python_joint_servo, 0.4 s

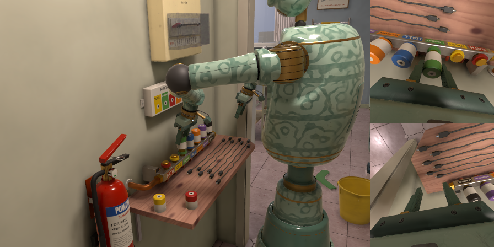R joints 1 52 -14 134 74 -110 76, 356 -310 152, 34 0 -94, 1 100 0, 52. L joints 88 27 -112 102 81 -75 103, 479 102 140, 32 -2 -95, 8 100 0, 41. Torso joints 429. Base. Camera -127 1197 615, 45 -84 -31, -89 -46 -4
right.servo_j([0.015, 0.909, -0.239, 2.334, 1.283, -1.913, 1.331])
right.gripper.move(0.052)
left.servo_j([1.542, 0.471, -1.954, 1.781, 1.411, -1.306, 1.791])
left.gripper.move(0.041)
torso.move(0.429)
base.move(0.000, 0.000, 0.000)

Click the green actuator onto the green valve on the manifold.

left.servo_j([1.531, 0.473, -1.957, 1.780, 1.397, -1.300, 1.792])
left.gripper.move(0.001)
